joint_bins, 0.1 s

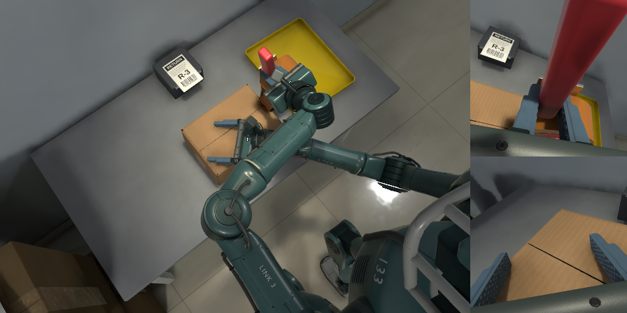R joints 28 4 -38 81 -152 33 -8, 590 69 868, 69 63 -37, 67 -74 0, 96. L joints 94 -1 -98 82 -145 72 104, 592 -116 1044, 85 -13 -52, -2 -97 23, 22. Torso joints 397. Base. Camera 247 263 1906, 25 -19 -95, -62 -78 -1

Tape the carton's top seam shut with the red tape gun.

128 128 128 129 128 129 128 223 127 130 127 130 126 128 129 1 128 128 128 128
